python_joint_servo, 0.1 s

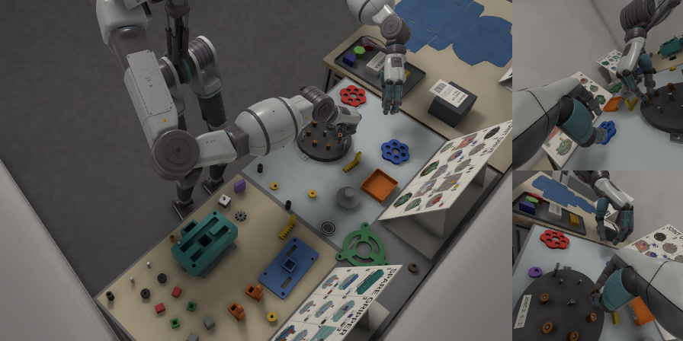R joints 70 20 -90 102 50 -49 23, 532 219 917, 2 4 -100, 40 91 4, 0, tips 22 43 153, 24 73 154, 8 56 78. L joints -4 61 -1 107 106 -34 -53, 570 389 969, 35 -32 -88, -66 58 -48, 30, tips 21 -33 153, 30 -83 155, 6 -83 155. Torso joints 568. Base. Camera 1111 -699 2249, -41 38 -83, 65 76 3
right.servo_j([1.230, 0.341, -1.568, 1.783, 0.869, -0.863, 0.394])
right.gripper.move(0.000)
right.move_thumb(0.022, 0.043, 0.153)
right.move_index(0.024, 0.073, 0.154)
right.move_middle(0.008, 0.056, 0.078)
left.servo_j([-0.064, 1.072, -0.013, 1.875, 1.851, -0.585, -0.920])
left.gripper.move(0.030)
left.move_thumb(0.021, -0.033, 0.153)
left.move_index(0.030, -0.083, 0.155)
left.move_middle(0.006, -0.083, 0.155)
torso.move(0.568)
base.move(0.000, 0.000, 0.000)

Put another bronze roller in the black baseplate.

right.servo_j([1.229, 0.337, -1.569, 1.776, 0.870, -0.861, 0.391])
right.move_thumb(0.024, 0.051, 0.151)
right.move_index(0.025, 0.065, 0.152)
left.move_thumb(0.021, -0.032, 0.153)
left.move_index(0.030, -0.084, 0.155)
